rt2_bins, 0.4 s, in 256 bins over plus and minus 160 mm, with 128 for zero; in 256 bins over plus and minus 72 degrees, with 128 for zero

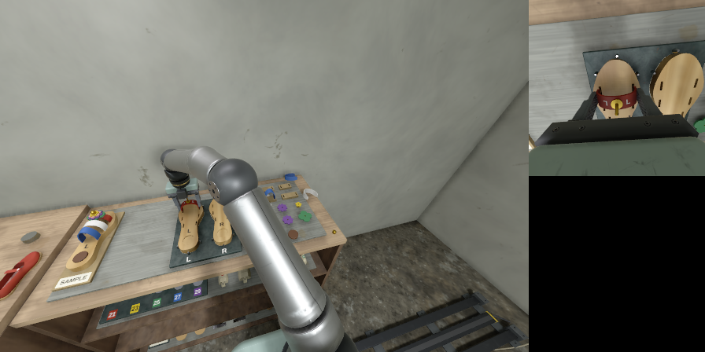R 597 313 76, 0 0 -100, 1 -100 0, 69. Base. Camera 17 129 624, 77 -19 -60, -24 -97 0

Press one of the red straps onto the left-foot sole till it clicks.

0 128 128 114 128 128 128 134 128 128 128
